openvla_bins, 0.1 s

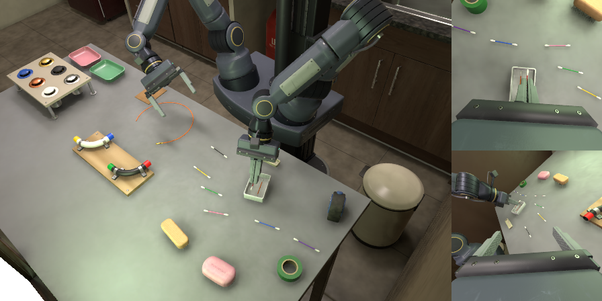R -149 -151 1135, 57 81 -11, -80 58 13, 110. L 82 81 1057, -9 91 41, -94 -22 28, 1. Camera 901, -7 -66 -75

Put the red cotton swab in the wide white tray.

128 128 128 128 128 128 255 128 132 133 128 128 128 0
